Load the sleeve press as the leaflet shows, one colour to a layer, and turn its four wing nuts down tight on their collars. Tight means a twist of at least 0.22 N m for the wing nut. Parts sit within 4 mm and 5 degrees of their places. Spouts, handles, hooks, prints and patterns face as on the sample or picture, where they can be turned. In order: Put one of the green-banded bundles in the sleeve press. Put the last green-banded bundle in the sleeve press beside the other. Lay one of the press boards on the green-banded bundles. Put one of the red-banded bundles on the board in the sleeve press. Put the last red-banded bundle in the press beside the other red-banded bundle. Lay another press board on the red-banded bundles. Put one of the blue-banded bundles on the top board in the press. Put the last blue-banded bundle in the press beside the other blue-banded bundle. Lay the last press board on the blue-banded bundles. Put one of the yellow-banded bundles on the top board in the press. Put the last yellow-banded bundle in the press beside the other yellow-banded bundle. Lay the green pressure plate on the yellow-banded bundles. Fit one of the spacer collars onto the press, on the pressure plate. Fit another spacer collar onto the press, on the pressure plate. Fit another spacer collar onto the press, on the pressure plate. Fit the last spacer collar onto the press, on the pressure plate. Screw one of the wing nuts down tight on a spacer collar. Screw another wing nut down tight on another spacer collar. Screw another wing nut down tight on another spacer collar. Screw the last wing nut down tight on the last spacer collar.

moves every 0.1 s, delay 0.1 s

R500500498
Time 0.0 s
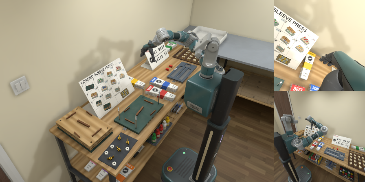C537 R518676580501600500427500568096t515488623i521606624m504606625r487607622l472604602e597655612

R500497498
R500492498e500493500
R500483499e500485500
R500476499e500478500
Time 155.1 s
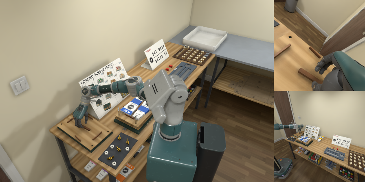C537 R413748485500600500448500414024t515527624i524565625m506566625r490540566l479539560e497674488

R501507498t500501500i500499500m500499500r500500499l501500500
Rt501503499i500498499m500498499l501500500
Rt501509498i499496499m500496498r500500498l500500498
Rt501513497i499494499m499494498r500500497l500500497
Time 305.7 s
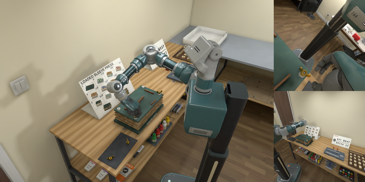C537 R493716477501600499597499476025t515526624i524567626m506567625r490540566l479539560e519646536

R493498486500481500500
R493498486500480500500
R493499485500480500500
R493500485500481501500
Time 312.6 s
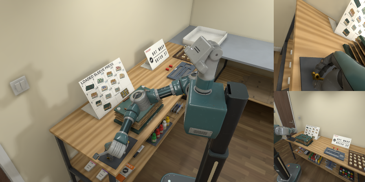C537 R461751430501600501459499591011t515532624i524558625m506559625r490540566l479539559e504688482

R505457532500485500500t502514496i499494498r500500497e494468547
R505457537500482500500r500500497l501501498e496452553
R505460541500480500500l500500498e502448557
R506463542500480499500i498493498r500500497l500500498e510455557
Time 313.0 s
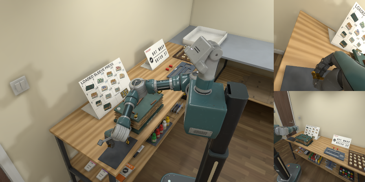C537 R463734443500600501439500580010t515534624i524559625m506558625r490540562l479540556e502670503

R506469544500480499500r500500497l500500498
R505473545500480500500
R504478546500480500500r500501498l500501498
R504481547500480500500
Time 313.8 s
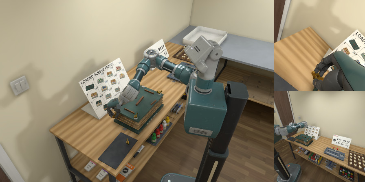C537 R466716482501600500406501535010t515534624i524559626m506558625r490541557l478541552e530656547

R505493541500480500500m499494498r500501499
R505496538500480500500
R506501531500481500500
R506503524500483500500
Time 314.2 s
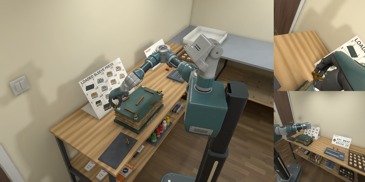C537 R467714499501600501400501507010t515534624i524559626m506558625r490542556l478542551e548655559

R506506515500487500500
R504508509500492501500
R502505503500496501500
R501502501
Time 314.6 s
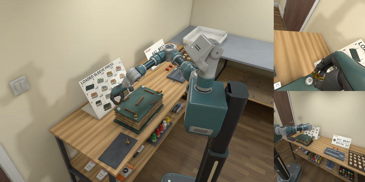C537 R469716505500600500400500491010t515534624i524559626m506558625r490542556l478542551e555656561

hold
hold
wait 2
R501500497
hold
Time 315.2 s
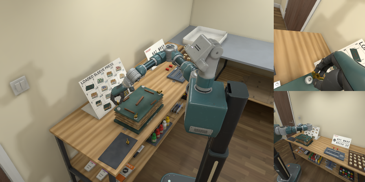C537 R469717505500600500400500490010t515534624i524559626m506558625r490542556l478542551e555656561

hold
R501499498
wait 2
R501505499
R501511499499500500500
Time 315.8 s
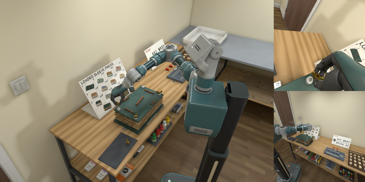C537 R469717505500600500400500490010t515534624i524559626m506558625r490542556l478542551e555657561

R502514499
R502512499498500501500
R501509499
R501507499t500512496r500501499l500500499
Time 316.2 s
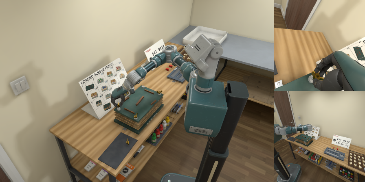C537 R469722505499600498400499490010t515534624i524559626m506558625r490542556l478542551e555659562

R501506498
R501504498
R501502499
Rt501508498i499495498m500496498
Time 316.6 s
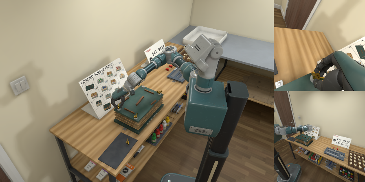C537 R469724505499600498400499490010t514534624i524559626m506558625r490543555l478542551e555660562

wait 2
R501500498501499499500t501505499i500497499m500498499
R501499496t500501500i500500501m500500501
R500498493t500499500i500501500m500501500
R498497490501499500500t500498500i500502500m500501500
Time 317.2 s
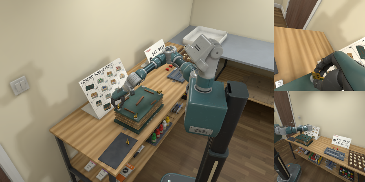C537 R469724504500600499401500490012t514533624i524560626m506560626r490543555l478542550e554660561

R494497486i500503499m500501499
R490497485501499500500t500497500i500503500m500502500
R484498487501499500500t501492500i500509500m500509500r500499504l501499503
R478499493t502487499i500513500m500513500l500499503
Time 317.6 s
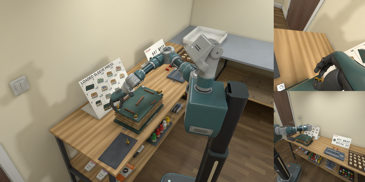C537 R467723500501600500401501488021t513527625i524563626m506562626r490543556l478542551e548660559

R476499501500499500500t503490499r500498507l501498506
R478499510500499500500t502495499i500505500m501505500r500499503l500499503
R487499518r500500502
R497499522t499504500r500500502l500500502
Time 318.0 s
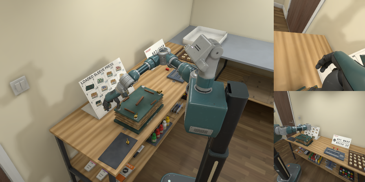C537 R457723501501600500401501487048t518511624i524574626m506574625r490541562l478539556e544660557

R509500522500499500500t497505500
R517501518t493504500r500500502
R524501509501499500500t492501500r500500502l501500502
R526502499501499500500t492498500e517496507
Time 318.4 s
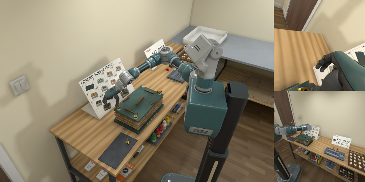C537 R460723508501600500401501486038t519521624i524574626m507574625r490541564l478539558e551659560

R523502487500498500500t494496501e509498503
R515500478t498495501
R503500474500499500500t501496501
R493500475t503497500
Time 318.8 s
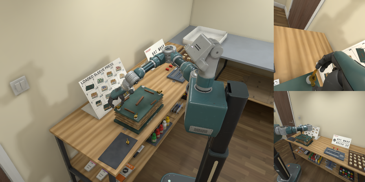C537 R468723504500600500401500484042t509518624i524574626m507574625r490541565l479539559e552659560

R484500482500499500500t505499500
R479500491500499500500t506501500
R478499502t506504500
R481499511500499500500t505506500
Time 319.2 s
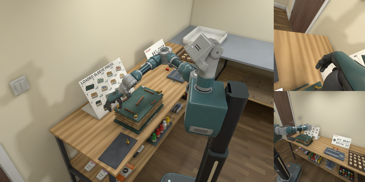C537 R461724498501600500401501483047t513512624i524574626m507574625r490541565l479539559e544660557

R489499519t503507500
R498499523t500508500
R509499522500499501500t497507500
R517500517
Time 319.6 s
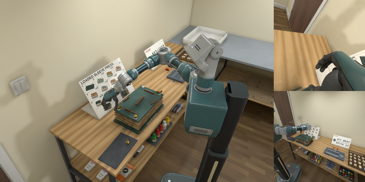C537 R457724505501600500402501482040t521519625i524574626m507574625r490541565l479539559e547659558

R523501508501499500500t493501500
R525502498t492498500
R522502487t493494500
R515501479500498500500t496493500
